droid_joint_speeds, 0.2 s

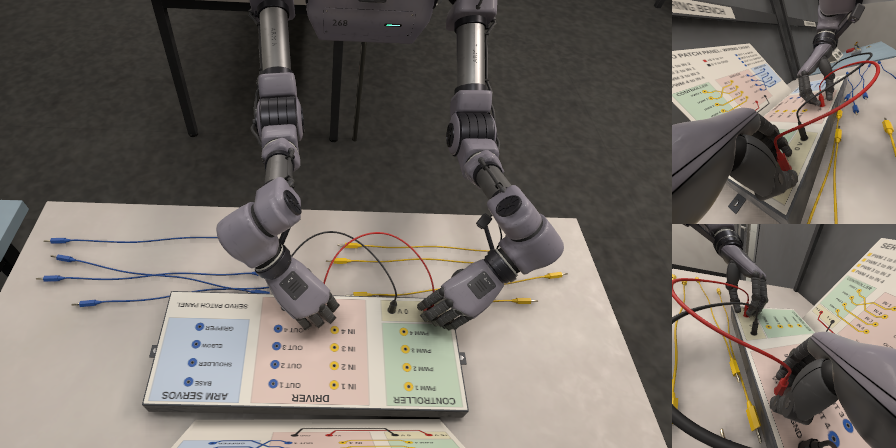R joints 55 -6 53 31 -87 -31, 680 -90 60, -19 20 -96, 71 71 1, 22, tips 15 29 124, 22 66 125, 5 65 125, -12 59 121, -31 61 109. L joints 48 1 63 48 -84 -34, 676 121 59, -8 -40 -92, -69 68 -24, 20, tips 16 -30 124, 22 -65 125, 5 -66 125, -12 -60 121, -31 -60 110. Torso joints 354. Base. Camera 1091 -89 839, -61 3 -79, -1 100 4

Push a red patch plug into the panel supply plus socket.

[-0.02, 0.00, 0.03, 0.00, -0.01, 0.01, 0.77, 0.000, 0.000, 0.000, -0.002, -0.010, 0.000, 0.000, -0.013, 0.000, 0.000, 0.000, 0.000, -0.006, 0.019, 0.005, -0.02, 0.00, 0.02, 0.00, -0.01, 0.01, 0.79, 0.000, 0.000, 0.000, 0.000, 0.000, 0.000, 0.000, 0.009, 0.000, -0.001, -0.011, 0.000, -0.004, -0.013, 0.000, 0.000, 0.000, 0.000, 0.00]
